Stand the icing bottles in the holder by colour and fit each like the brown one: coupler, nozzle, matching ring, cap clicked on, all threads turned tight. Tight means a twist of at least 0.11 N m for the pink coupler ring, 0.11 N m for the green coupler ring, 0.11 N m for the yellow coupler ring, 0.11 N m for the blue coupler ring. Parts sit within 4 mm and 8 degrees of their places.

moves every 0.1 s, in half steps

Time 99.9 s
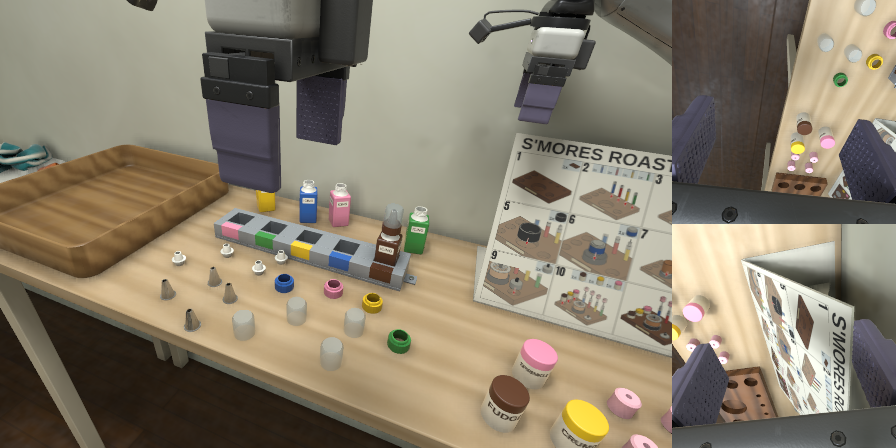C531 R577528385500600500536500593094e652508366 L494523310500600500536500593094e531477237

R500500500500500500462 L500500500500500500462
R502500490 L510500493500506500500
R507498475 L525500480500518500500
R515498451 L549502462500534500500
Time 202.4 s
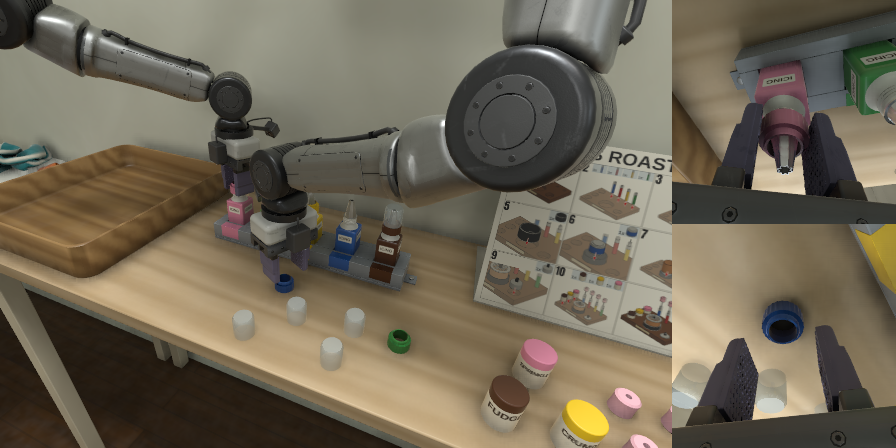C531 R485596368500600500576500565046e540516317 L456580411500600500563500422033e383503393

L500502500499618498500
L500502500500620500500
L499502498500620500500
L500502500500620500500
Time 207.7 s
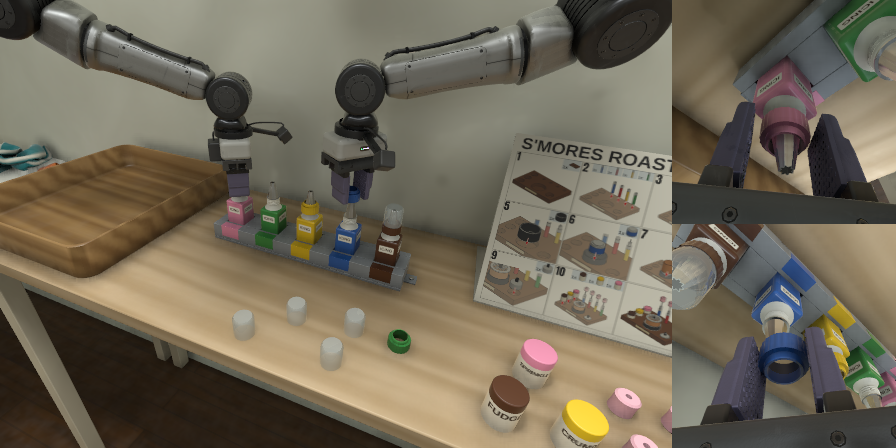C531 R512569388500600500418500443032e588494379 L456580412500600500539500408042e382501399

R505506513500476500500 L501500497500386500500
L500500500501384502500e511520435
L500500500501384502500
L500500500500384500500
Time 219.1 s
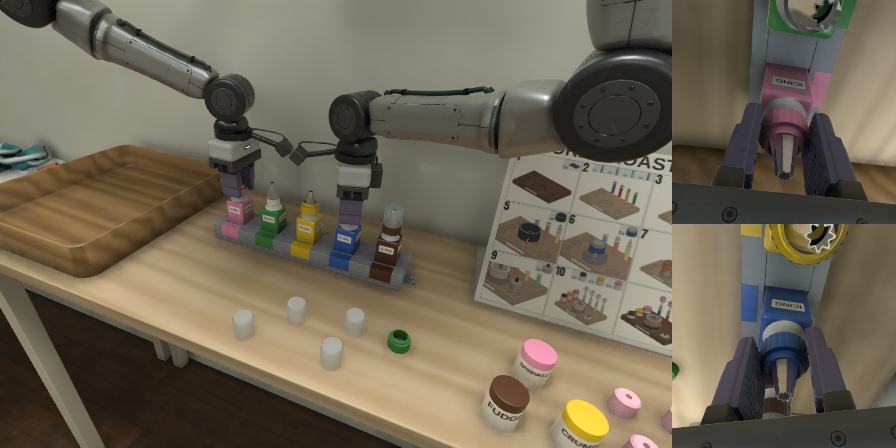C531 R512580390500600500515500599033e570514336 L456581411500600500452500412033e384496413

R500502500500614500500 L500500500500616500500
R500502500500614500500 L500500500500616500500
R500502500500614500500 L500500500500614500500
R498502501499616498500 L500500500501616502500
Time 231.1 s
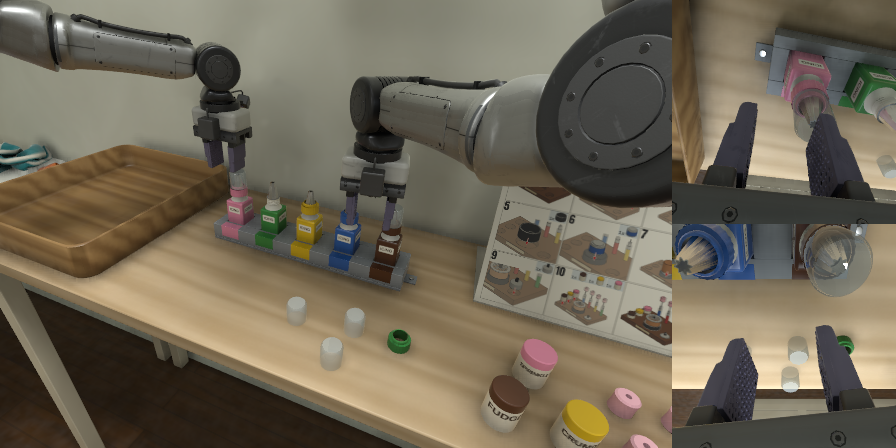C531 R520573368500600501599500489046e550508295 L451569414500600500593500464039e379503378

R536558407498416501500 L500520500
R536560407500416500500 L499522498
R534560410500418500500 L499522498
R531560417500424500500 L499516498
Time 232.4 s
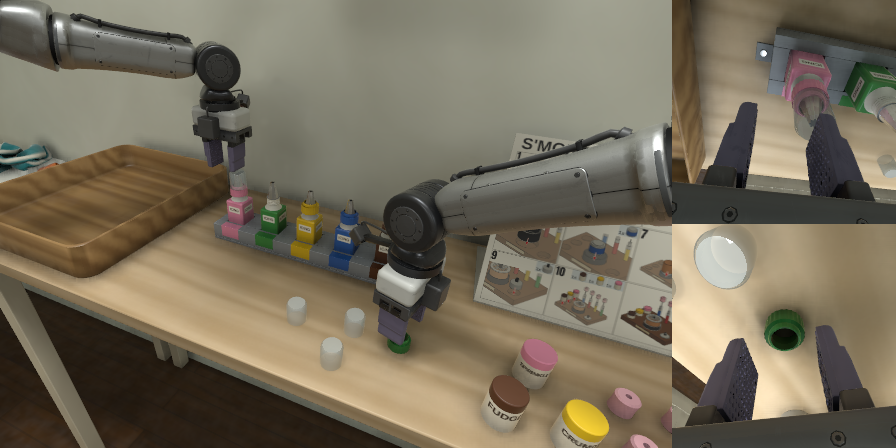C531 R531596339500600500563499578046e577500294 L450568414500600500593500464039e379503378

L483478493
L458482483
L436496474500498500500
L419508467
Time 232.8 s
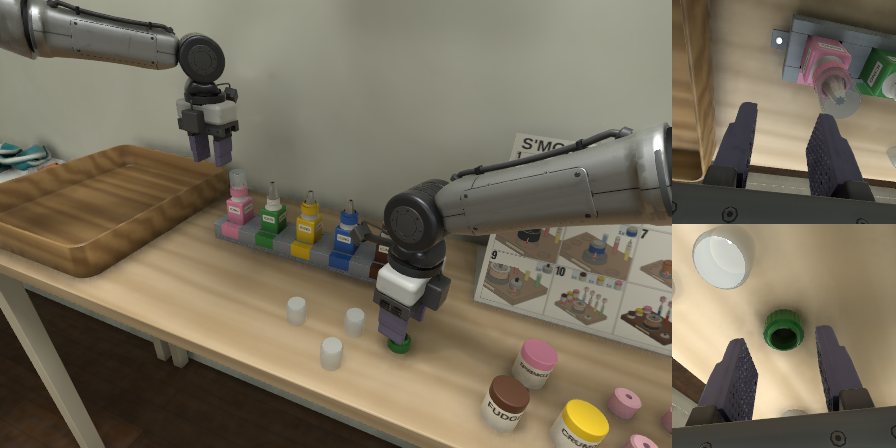C531 R531596339500600500563499578046e577500294 L443565410500600500593500464039e372497376

L415514468500496500500
L415518468
L417518467e444440492
L421518468500498500500
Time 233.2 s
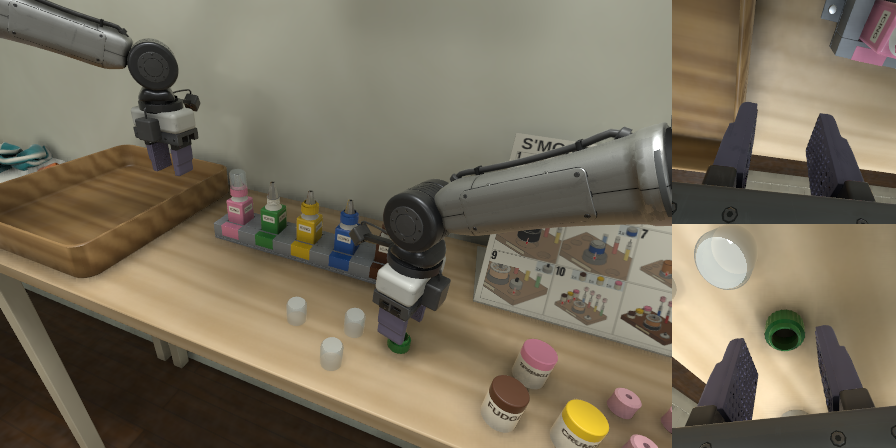C531 R530596339500600500563500578046e577500294 L426569404500600500594500466039e360486373

L429516474
L448512478500498500500
L468508486
L485504494
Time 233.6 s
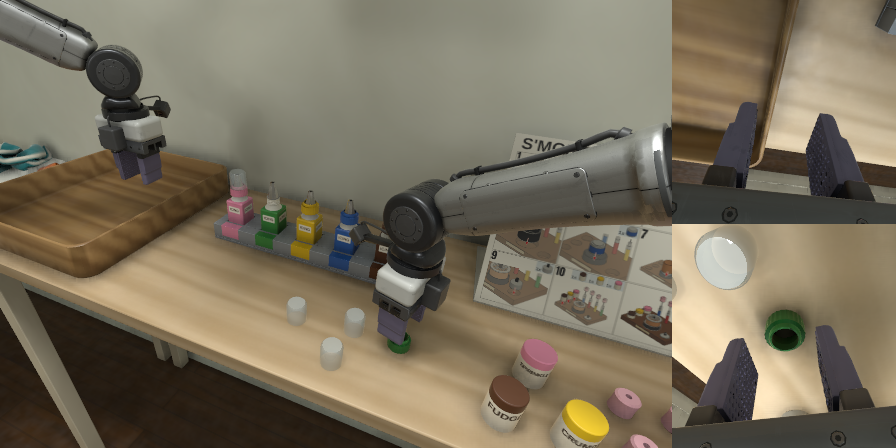C531 R530596339500600500563500578046e577500294 L414571399500600500594500467039e354478371

hold
L500500500
hold
R498502501
R493508505
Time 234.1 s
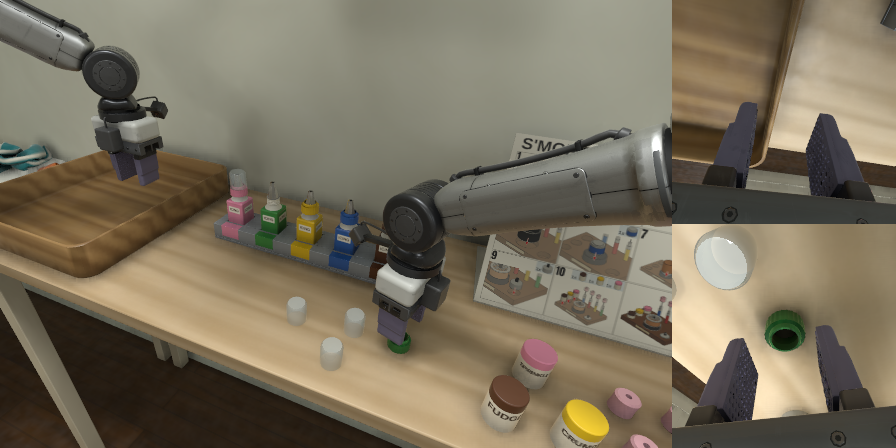C531 R530596339500600500563499578046e577500294 L414571399500600500594500467039e353477371

R490516508
R492528507
R499538503
R500536500
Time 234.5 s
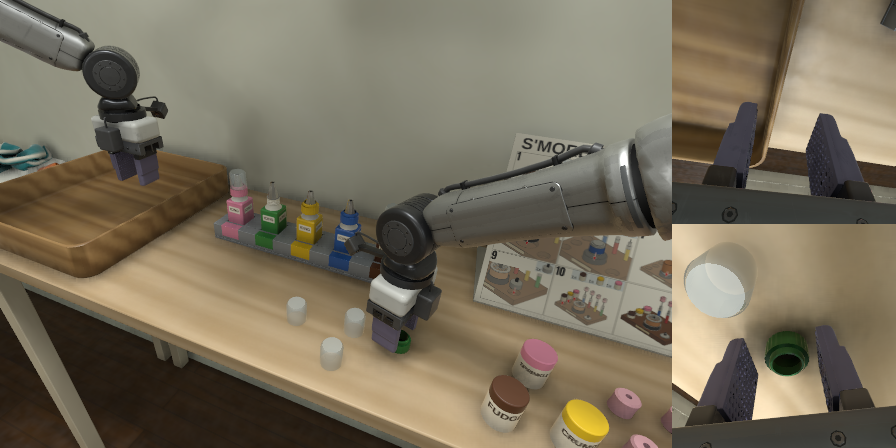C531 R529602340500600500563499578046e574503296 L414571399500600500594500467039e353477371

R500526500
R500514500
R502506499498500501483
R500502500
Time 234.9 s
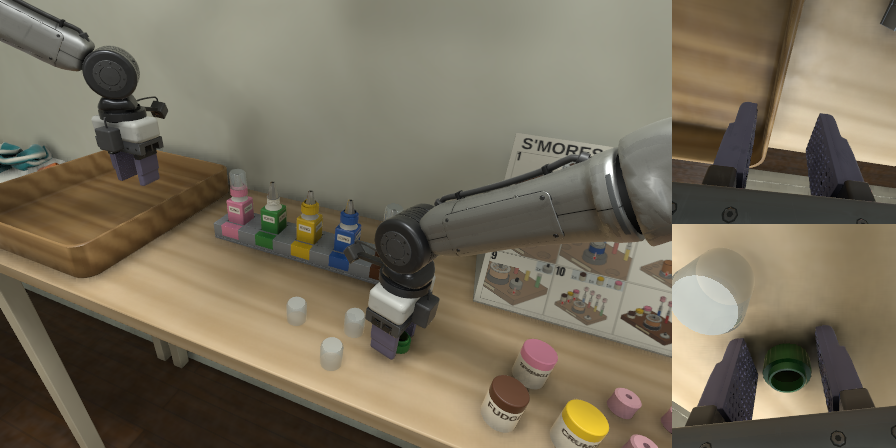C531 R529605341500600500563500578046e572504298 L414571399500600500594500467039e353477371

R500500500500500500500
hold
hold
hold
R500498500500498500500
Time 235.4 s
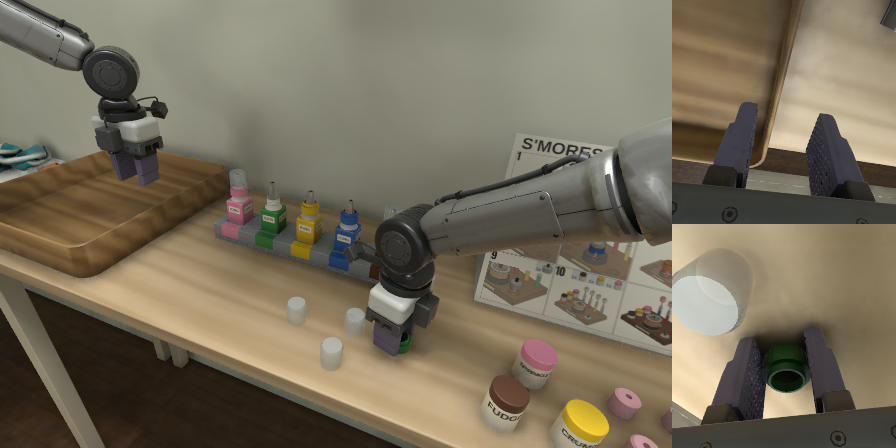C531 R529605341500600500563500578032e572504298 L414571399500600500594500467039e353477371

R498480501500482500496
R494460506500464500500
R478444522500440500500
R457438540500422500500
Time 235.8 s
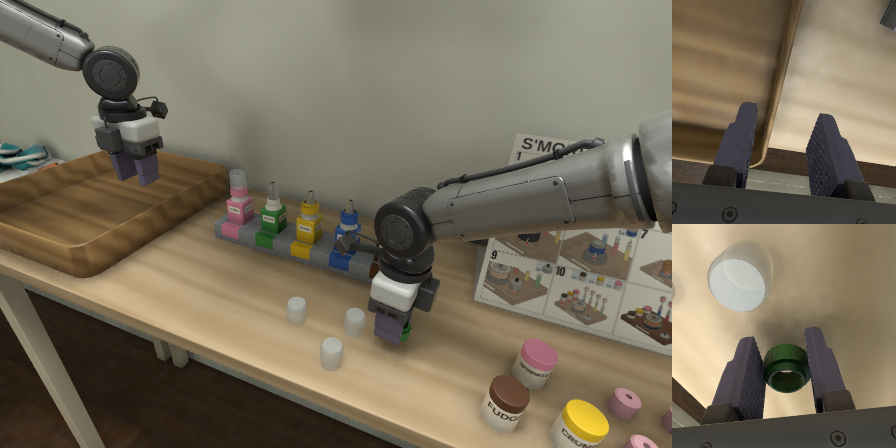C531 R527598342500600500543500590032e577503300 L414571399500600500594500467039e353477371

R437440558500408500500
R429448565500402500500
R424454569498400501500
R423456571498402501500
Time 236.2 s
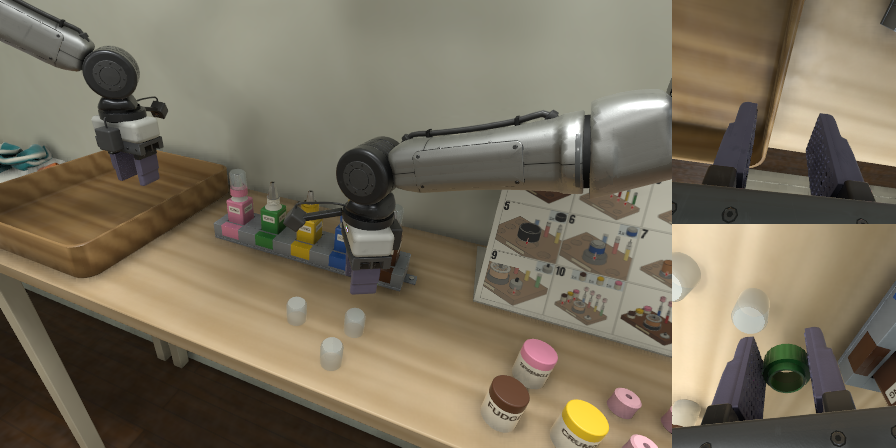C531 R514587354500600500477500597032e578508316 L414571399500600500594500467039e353477371

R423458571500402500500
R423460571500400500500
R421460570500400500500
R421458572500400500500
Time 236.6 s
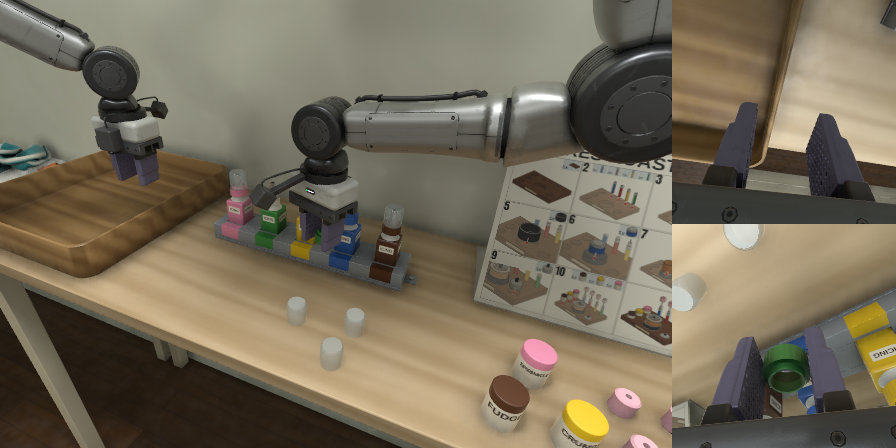C531 R498578369500600500420500560032e571513339 L414571399500600500594500467039e353477371

R423458571498402501500
R424460573498402501500
R428464578500402500500
R434470584500402500500
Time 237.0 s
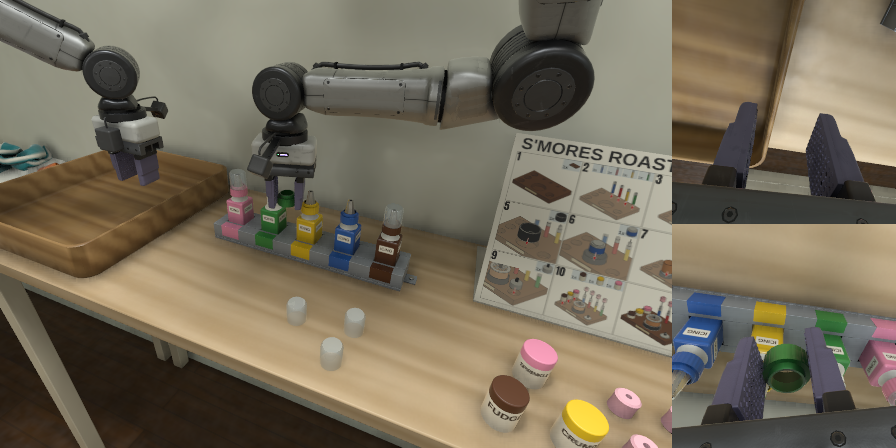C531 R482570384500600500400500494032e561512365 L414571399500600500594500467039e353477371

R454484586500408500500
R474498583498418501500
R494508561499440503500 L500500500
R504510541501460502500
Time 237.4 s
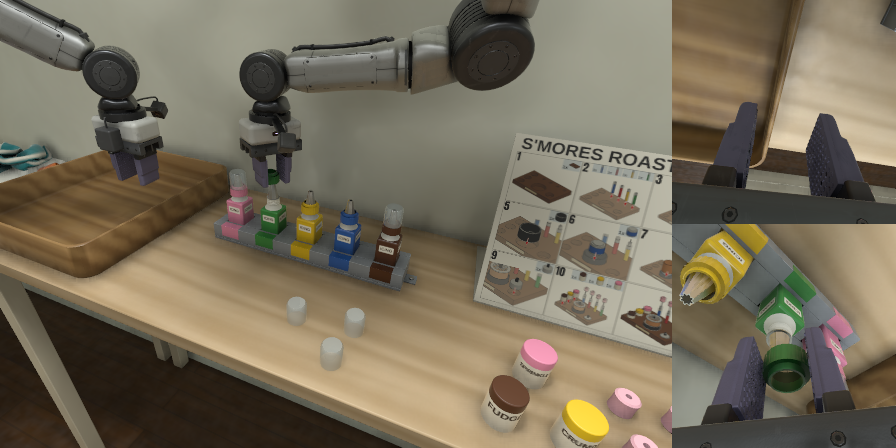C531 R476569400500600500419500441032e554504385 L414571399500600500594500467039e353477371

R506508517500480500500
hold
R500500500
hold
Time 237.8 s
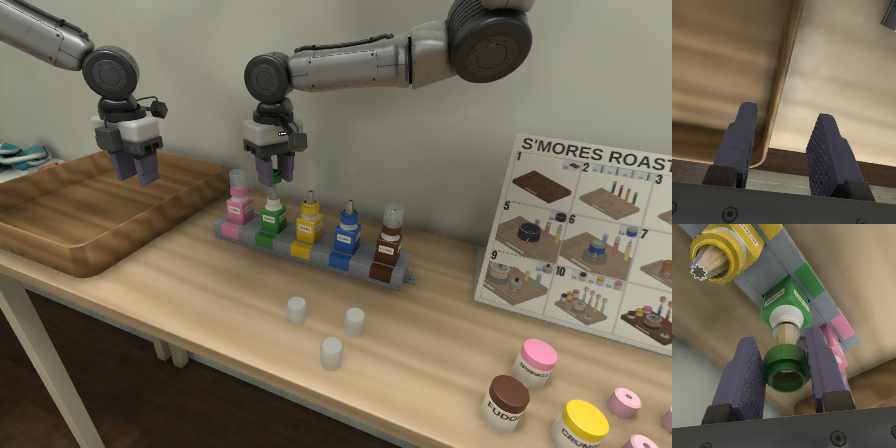C531 R476570402500600500425500434032e554502387 L414571399500600500594500467039e353477371

R500502500
R499510498506500504500
R501522496510500509500
R502532495515500514500
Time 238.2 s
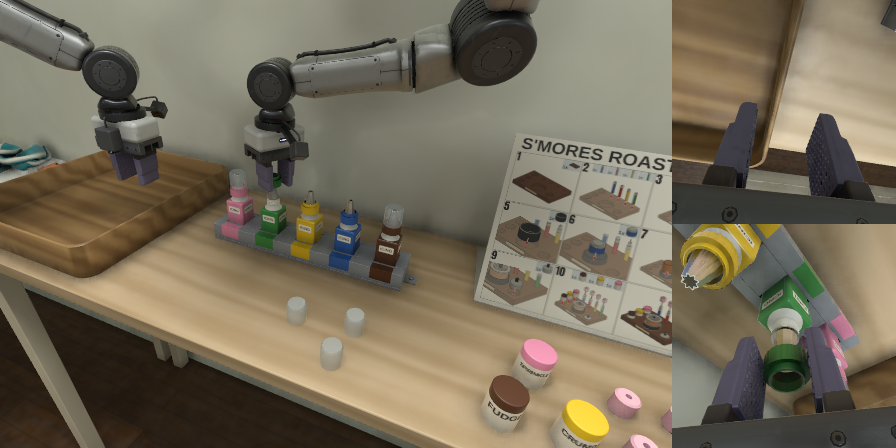C531 R476573402496600504425500434032e555503386 L414571399500600500594500467039e353477371

R503536497518500515500
R502530499515500514500
R499520498512502511500
R500512500509508507500
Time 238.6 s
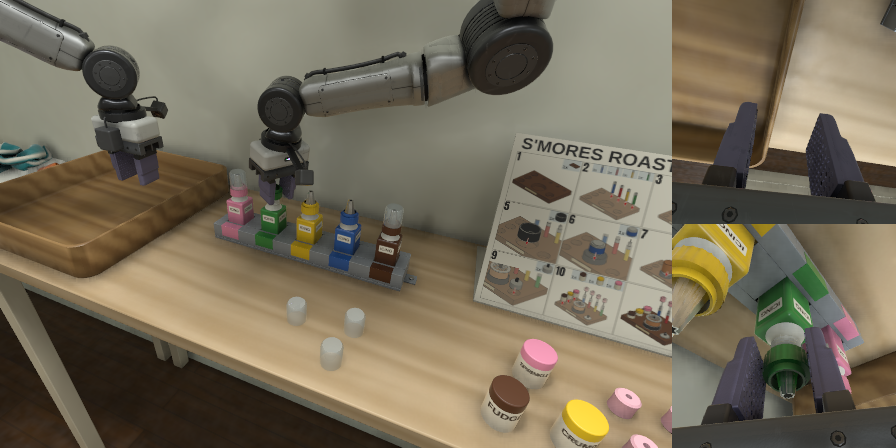C531 R477578402488598515424500435032e558505381 L414571399500600500594500467039e353477371

R499508498506516506500
R498504501508526506500
R496504499511534507500
R496504499508540504500
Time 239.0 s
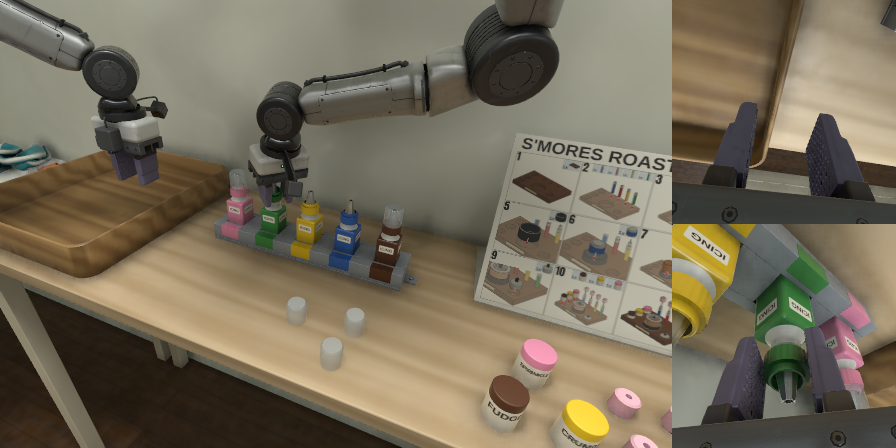C531 R476579402487597523413500451032e558508376 L414571399500600500594500467039e353477371

R496502499503542501500
R494500502500544500500
R494500502498546501500
R496500501489546498500
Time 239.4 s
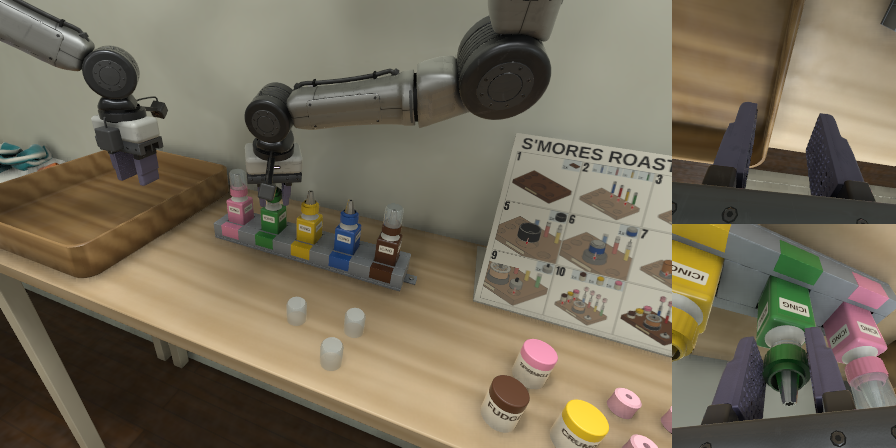C531 R475580402495597525402499481032e554511370 L414571399500600500594500467039e353477371

R494500502475544496500
R495500504467544497500
R496500501466546499500
R497502499475550502500
